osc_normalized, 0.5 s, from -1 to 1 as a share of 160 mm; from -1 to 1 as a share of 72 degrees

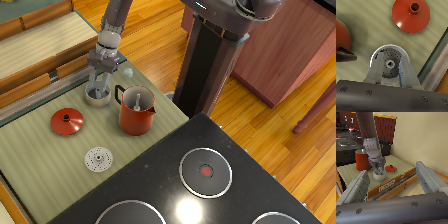R 233 -351 283, 71 70 -7, 68 -66 33, 94. L 445 -66 68, 45 20 -87, 40 -92 0, 32. Base. Camera 835 505 930, -48 -32 -81, -71 69 15

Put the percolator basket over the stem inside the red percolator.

[0.000, 0.000, 0.000, 0.000, 0.000, 0.000, -1.00, -0.002, 0.002, -0.144, 0.000, 0.000, 0.000, 0.32, 0.000, 0.000, 0.000]
